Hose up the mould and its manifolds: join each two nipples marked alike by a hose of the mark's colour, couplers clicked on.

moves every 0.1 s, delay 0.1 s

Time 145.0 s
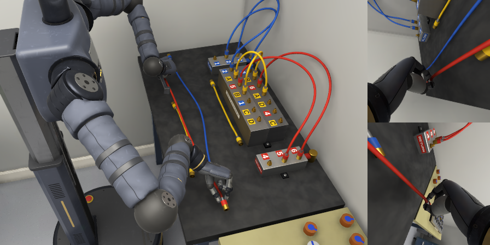C546 R530741398518580443596497526001t515535624i516557626m506545564r490542557l478541552e485674347 L476741551467580549418501443001t515465624i516443626m507456564r490458557l478459552e445674582

R509449493514501500500t501510497i502489496m500500499r500501499 L515452486490507493500t501490497i502510496r500499499e493476512
R510450493515502501500t501512497i502488496l500500499 L517454485489506492500t501489497i502511496m500500499e495477509
R510452493515503501500t501513496i502487495 L520456483488504492500t501488496i501513495l500499499e498480506
R510454494516503501500m500500499r500500499 L522458481487503492500e500482504
R510458495517504501500 L524463479486502492500i502512496m500500499e504485500
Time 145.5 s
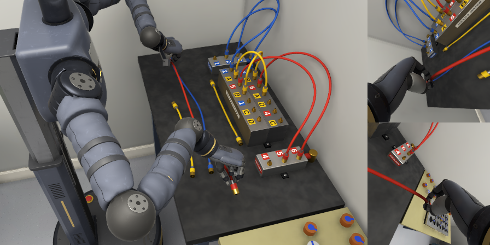C546 R536714396516593467597491521000t515536625i516557626m506545564r490543557l478541551e475656334 L487716542484593534412502452000t515464624i516443625m507455564r490457556l478458551e442661588

R509463496518504501500 L525467478486500492500e506489500
R507469498518505502500 L525472476486499492500e510493496
R506473500517506502500 L526476475486498492500e512496495
R505478502517506502500 L527481474485497492500e514499492
R503483504517506502500 L527486474485496493500e515501491
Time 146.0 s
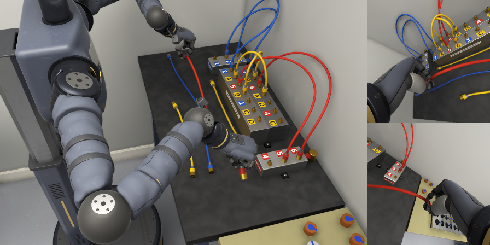C546 R540696396511599498599489509000t515536625i516557626m506545563r490543556l478541551e465646328 L502700528500600508413503451000t515464624i516443626m507455563r490457556l478458551e446655586

R501487505517506502500 L527489473485496493500
R500491507517506503500 L527492471485495493500
R499494509517507503500 L527495469486495493500
R499496510516508503500 L529497468486495493500
R498499512516508503500 L530499467485495493500
